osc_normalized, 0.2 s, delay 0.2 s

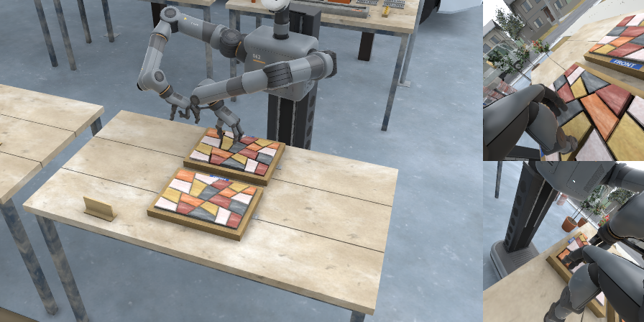R 381 -282 68, 1 1 -100, -40 92 0, 94, tips 16 -8 123, 29 102 125, 6 102 125, -13 40 66. L 378 -59 44, 1 1 -100, 6 -100 -1, 51, tips 17 -11 124, 26 -78 125, 6 -79 125, -14 -43 56. Base. Camera 1711 788 1190, -67 -40 -63, -51 86 0

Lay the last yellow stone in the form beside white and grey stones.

[0.000, 0.000, 0.000, 0.000, 0.000, 0.000, -0.96, 0.000, 0.000, 0.000, 0.000, 0.000, 0.000, 0.000, 0.000, 0.000, 0.000, 0.000, 0.000, 0.006, 0.267, 0.037, 0.000, 0.000, 0.000, -0.95, 0.000, 0.046, -0.005, 0.005, -0.047, 0.001, 0.000, -0.053, 0.001, 0.002, -0.002, 0.017, 0.000, 0.000, 0.000]
